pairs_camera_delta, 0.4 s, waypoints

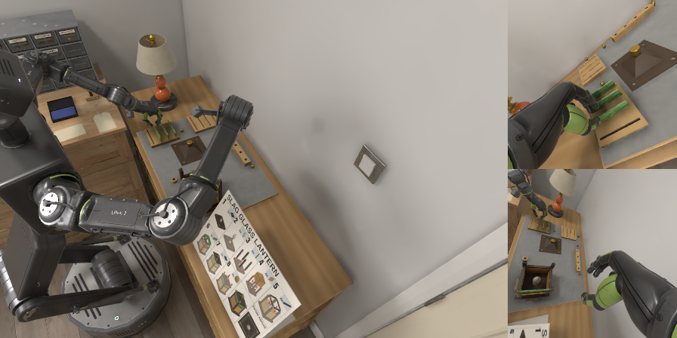R -70 -103 963, -9 61 79, 1 -79 61, 41, tips 15 19 124, 24 75 126, 6 75 125, -10 41 66, -22 39 59. L -470 -215 1456, -2 59 81, -87 39 -30, 13, tips 15 -33 124, 24 -61 126, 7 -61 125, -9 -40 66, -22 -40 59. Base. Camera 1130, 8 -62 -78

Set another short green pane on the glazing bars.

R: position x=+0 y=+0 z=+0 rotation rx=+0.0 ry=+0.0 rz=+0.0 grip=+1 thumb thumb_x=+0 thumb_y=+0 thumb_z=+0 index index_x=+0 index_y=+1 index_z=+0 ring ring_x=+0 ring_y=+0 ring_z=+0 little little_x=+1 little_y=+0 little_z=-1 | L: position x=+8 y=+26 z=+6 grip=+1 thumb thumb_x=+0 thumb_y=+0 thumb_z=+0 index index_x=+0 index_y=+0 index_z=+0 middle middle_x=+0 middle_y=+0 middle_z=+0 ring ring_x=+0 ring_y=+0 ring_z=-1 little little_x=+0 little_y=+0 little_z=+0 | base forward=+0 left=+0 turn_left=+0.0
